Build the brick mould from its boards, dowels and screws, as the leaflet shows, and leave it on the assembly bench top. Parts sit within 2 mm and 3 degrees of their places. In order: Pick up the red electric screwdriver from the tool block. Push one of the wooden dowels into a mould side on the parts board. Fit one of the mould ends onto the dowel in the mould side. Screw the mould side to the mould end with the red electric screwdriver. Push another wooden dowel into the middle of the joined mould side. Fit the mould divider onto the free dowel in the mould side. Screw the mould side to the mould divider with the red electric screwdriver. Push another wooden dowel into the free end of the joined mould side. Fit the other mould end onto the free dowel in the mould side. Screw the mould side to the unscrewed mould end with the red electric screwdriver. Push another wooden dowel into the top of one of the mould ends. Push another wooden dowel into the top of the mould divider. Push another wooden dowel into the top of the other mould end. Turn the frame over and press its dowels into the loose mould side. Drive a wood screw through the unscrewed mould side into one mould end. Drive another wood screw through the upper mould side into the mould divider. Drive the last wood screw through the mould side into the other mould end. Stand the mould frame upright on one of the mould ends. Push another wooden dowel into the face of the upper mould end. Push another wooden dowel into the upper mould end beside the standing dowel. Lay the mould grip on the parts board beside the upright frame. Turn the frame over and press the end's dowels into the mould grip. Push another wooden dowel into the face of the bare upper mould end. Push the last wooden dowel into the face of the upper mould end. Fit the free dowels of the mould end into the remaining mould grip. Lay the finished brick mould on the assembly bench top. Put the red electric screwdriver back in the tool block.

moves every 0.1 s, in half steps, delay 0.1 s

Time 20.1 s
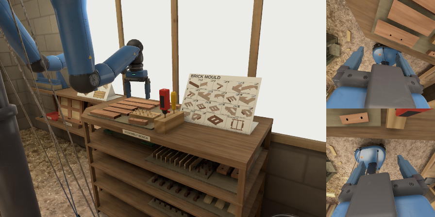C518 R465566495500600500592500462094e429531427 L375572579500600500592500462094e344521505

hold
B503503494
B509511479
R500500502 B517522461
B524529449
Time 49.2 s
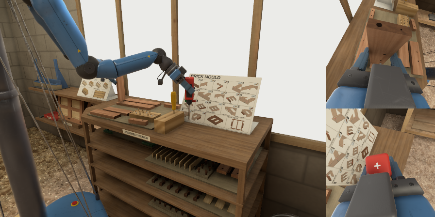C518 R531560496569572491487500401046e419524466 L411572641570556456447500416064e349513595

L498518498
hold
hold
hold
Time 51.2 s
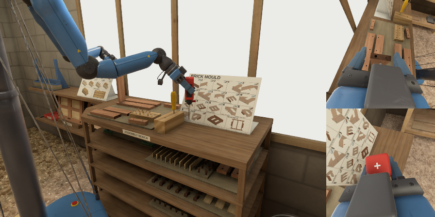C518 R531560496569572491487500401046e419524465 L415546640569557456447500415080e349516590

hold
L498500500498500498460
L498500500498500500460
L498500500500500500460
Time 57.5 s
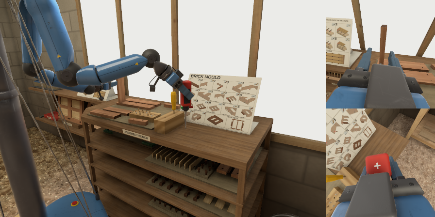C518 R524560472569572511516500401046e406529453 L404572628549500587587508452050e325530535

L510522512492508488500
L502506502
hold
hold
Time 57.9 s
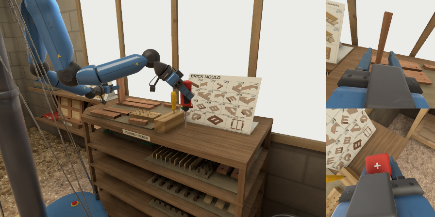C518 R525560472569572511516500401046e406529453 L406577630553500585585499447050e327530537

hold
hold
hold
hold
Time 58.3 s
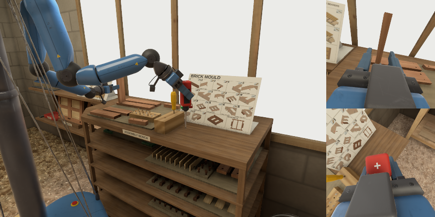C518 R524560472569572511516500401046e406529453 L406577630553500585585499447050e327530537

L513498517
L525498536502500500500
L531498546
L530500550
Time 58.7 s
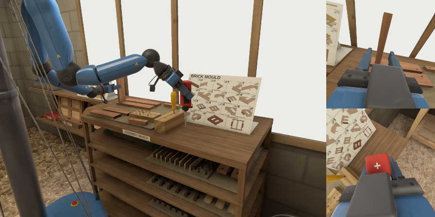C518 R524560472569572511516500401046e406529453 L410576635553499585585500447050e333531542

L532500550
L529500545
L516498528
hold
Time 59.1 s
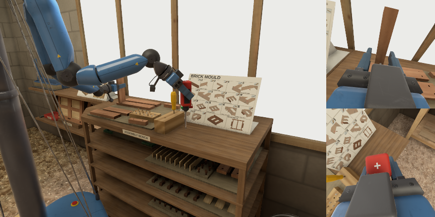C518 R524560472569572511516500401046e406529453 L417577646553499585585500447050e340530549

hold
L498500500500500502460
L498500500500500502460
L498500500500500500460
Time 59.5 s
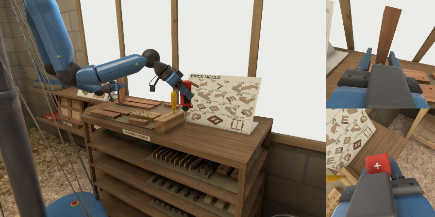C518 R524560472569572511516500401046e406529453 L417576646553500585585501447050e340530549

L500500500
hold
L500498500500500500462
hold
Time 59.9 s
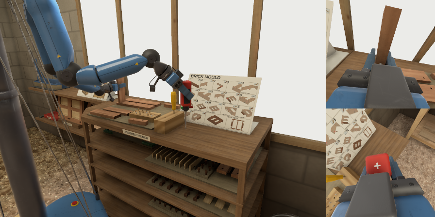C518 R524560472569572511516500401046e406529453 L417576646553500585585500447022e340530549

hold
hold
hold
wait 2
R484512490500502500500 L498474500502500502500
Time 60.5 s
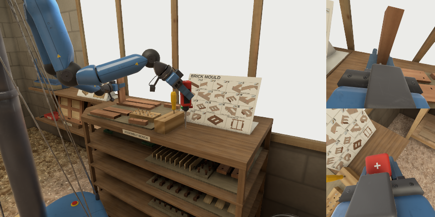C518 R524560472569572511516500401046e406529453 L417577646553500585585500447022e340530549

R465526482500504500500 L500446498505500505500
R452538475500504500500 L499420496514500513500
R447540472500506500500 L496404489522500523500
R450536475500506500500 L497396487528498531500
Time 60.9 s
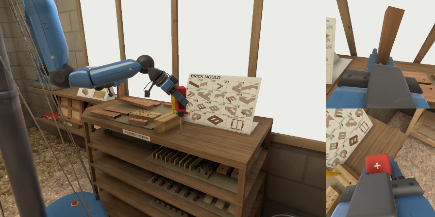C518 R516568467569572509513500401046e396530451 L417562645553499585584517448022e334531543

R459530481500504500500 L499396487530498533500
R478518489 L501404488530498533500
R493504496 L503410488528498531500
L503416488528498533500
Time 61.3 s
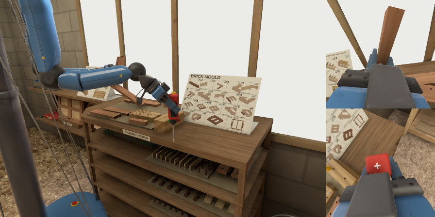C518 R510572464569572508511500401046e390531451 L416541642553495585576548456022e329530538

L501420488531498535500
L497432485533496538500
L497448485532496540500
L497472485535494546500
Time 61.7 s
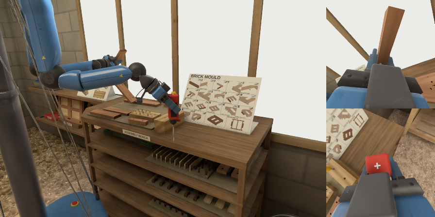C518 R510572464569572508511500401046e390531451 L417528639553491585558577472022e326530536

L498502481541492556500
L500532480546492563500
L498558479545492567500
L498574479544492569500
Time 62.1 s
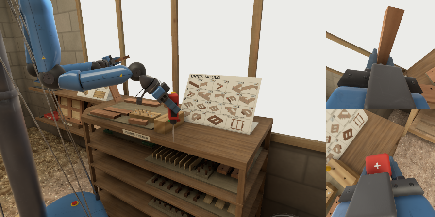C518 R510572464569572508511500401046e390531451 L416534635552488584516599504022e325530535

L496582479544492571500
L498582479542492571500
L499584477540492572500
L499584477540492572500
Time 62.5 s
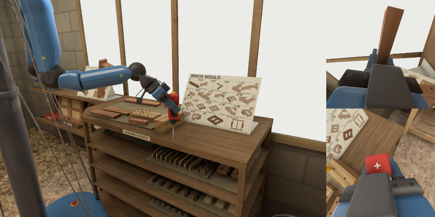C518 R510572464569572508511500401046e390531451 L416552631553489584463586534022e325530536

L498584479539492574500
L498586479539494576500
L498586479537496576500
L498584479533498573500
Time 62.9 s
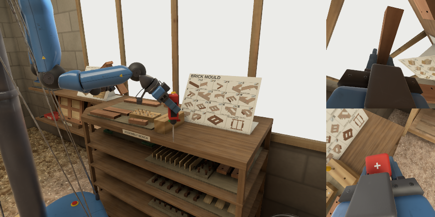C518 R510572464569572508511500401046e390531451 L416572626553495584424540551022e329530540

L498578481530498568500
L497568485525500553500
L499548494512500527500
L500534498502500509500
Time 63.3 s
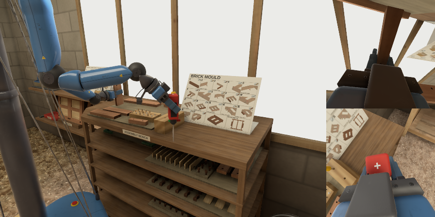C518 R510572464569572508511500401046e390531451 L416587623554500584416501554022e335531544

L500522500
L498512500502500502500
hold
L498500500
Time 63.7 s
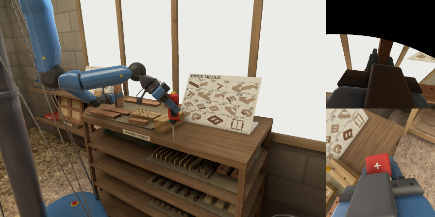C518 R510572464569572508511500401046e390531451 L416590623554500584416500554022e339530546

hold
hold
hold
R484492525500496500500
R466486554500490500500
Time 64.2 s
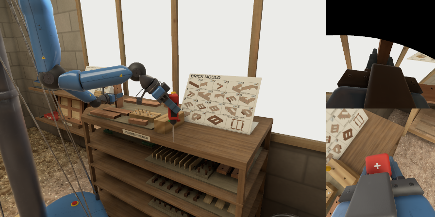C518 R510572465569572508512500401046e389531451 L416590623554500584416501554022e339530546

R453482574500486500500
R446478587500484500500
R443478592500484502500
R443478594500482502500
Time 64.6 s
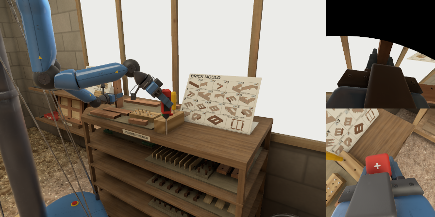C518 R499568482567573514522499402046e383530448 L416590623554500584416501554022e339530546

R445478592502482500500
R443480592502482500500
R445480594500482500500
R446480597500480500500
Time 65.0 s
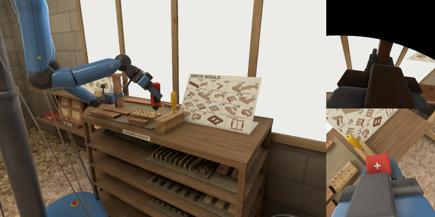C518 R487564502564573523534499406046e382530445 L416590623554500584416501554022e339530546

R448480599502480502500
R448482599502480502500
R448484599500480500500
R450484598500480498500
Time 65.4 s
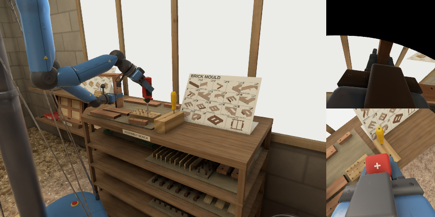C518 R475561523560573532547500412046e387530447 L416590623554500584416501554022e339530546

R450484600502480500500
R450484600502480500500
R450482598502480498500
R451486592502480498500
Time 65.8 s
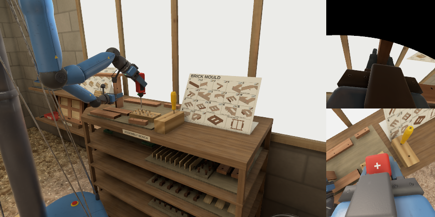C518 R464558545555573541560500420046e392530454 L416590623554500584416501554022e339530546

R461500573500484498500
R472514551500490500500
R486530528502494500500
R494538509
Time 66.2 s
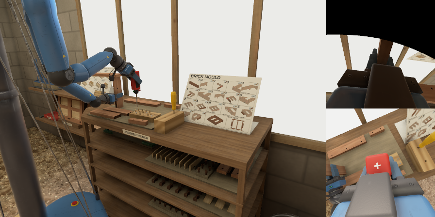C518 R456559560551572547568500426046e394530460 L416590623554500584416501554022e339530546

R498526500
hold
hold
R500498498
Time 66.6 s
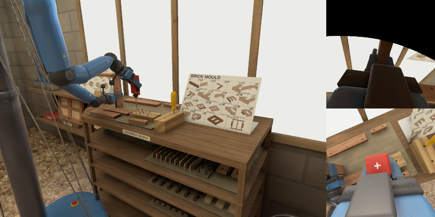C518 R456564560551572548568500427046e394530459 L416590623554500584416501554022e339530546

hold
hold
hold
R492498498
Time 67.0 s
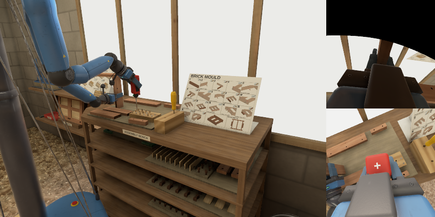C518 R456564560551572547568500427046e394530459 L416590623554500584416501554022e339530546

R486500497
hold
R496498499500498500500
hold
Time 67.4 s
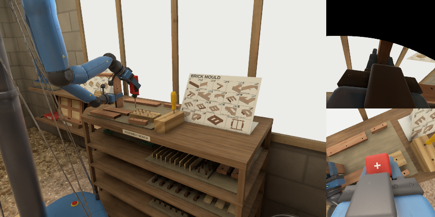C518 R455564560551572548568500427046e393530458 L416590623554500584416501554022e339530546

hold
hold
R500498500
R500500502
